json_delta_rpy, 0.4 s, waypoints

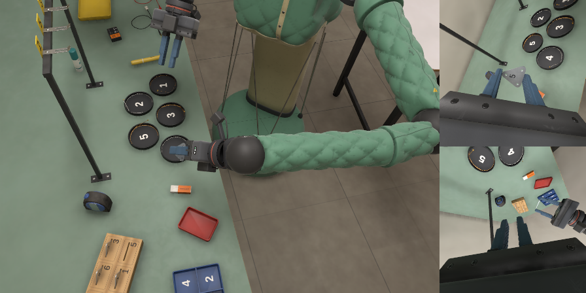R 668 -94 1166, 67 10 -73, -15 99 0, 18. L 826 41 1050, 1 -82 -57, -59 46 -67, 41. Camera 1231 341 1853, -49 -23 -84, -48 88 4

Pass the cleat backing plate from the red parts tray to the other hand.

{"right": {"position": {"x": 15.6, "y": 27.1, "z": 12.3}, "rotation": {"roll": 1.2, "pitch": -16.3, "yaw": 2.9}}, "left": {"position": {"x": -32.7, "y": -34.7, "z": 64.4}, "rotation": {"roll": -22.2, "pitch": 5.9, "yaw": 8.1}, "grip": 0.35}}
